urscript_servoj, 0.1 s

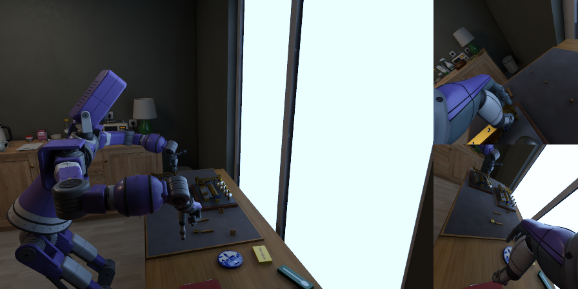R joints 115 82 -88 83 122 -71 -63, 471 -430 206, 0 0 -100, 54 84 0, 47, tips 15 4 124, 15 89 126, 7 43 74, -10 40 66. L joints 97 61 -83 88 44 -94 115, 526 458 96, 3 4 -100, -8 -100 -4, 18, tips 16 -30 124, 24 -62 126, 6 -63 126, -10 -40 60. Torso joints 419. Base. Camera 341 -1270 748, 26 93 -27, 96 -27 0
servoj([2.0150, 1.4363, -1.5415, 1.4414, 2.1276, -1.2350, -1.0931]) # right
rq_move(129) # right
set_thumb([0.015, 0.004, 0.124]) # right
set_index([0.015, 0.089, 0.126]) # right
set_middle([0.007, 0.043, 0.074]) # right
set_ring([-0.010, 0.040, 0.066]) # right
servoj([1.6911, 1.0678, -1.4452, 1.5391, 0.7715, -1.6484, 2.0145]) # left
rq_move(208) # left
set_thumb([0.016, -0.030, 0.124]) # left
set_index([0.024, -0.062, 0.126]) # left
set_middle([0.006, -0.063, 0.126]) # left
set_ring([-0.010, -0.040, 0.060]) # left
set_torso([0.419])
set_base([0.000, 0.000, 0.0000])

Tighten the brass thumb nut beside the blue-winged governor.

rq_move(130) # right
set_thumb([0.015, 0.005, 0.124]) # right
set_index([0.015, 0.090, 0.126]) # right
servoj([1.6625, 1.2175, -1.4543, 1.6933, 0.7072, -1.3647, 1.6828]) # left
rq_move(247) # left
set_thumb([0.016, -0.045, 0.120]) # left
set_index([0.023, -0.056, 0.124]) # left
set_middle([0.006, -0.055, 0.123]) # left
set_ring([-0.010, -0.041, 0.057]) # left
